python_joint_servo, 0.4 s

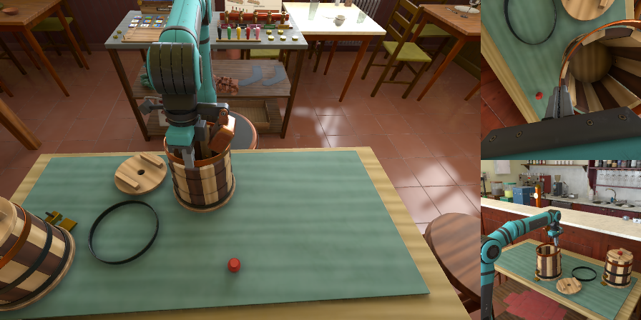R joints -23 7 82 -1 83 -82, 705 268 235, 13 3 -99, -96 -26 -14, 1. Base. Camera 1002 485 661, -62 -18 -76, -32 95 3
arm.servo_j([-0.403, 0.122, 1.430, -0.025, 1.451, -1.430])
arm.gripper.move(0.001)
base.move(0.000, 0.000, 0.000)

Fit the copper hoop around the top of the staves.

arm.servo_j([-0.399, 0.152, 1.409, -0.017, 1.502, -1.435])
arm.gripper.move(0.000)
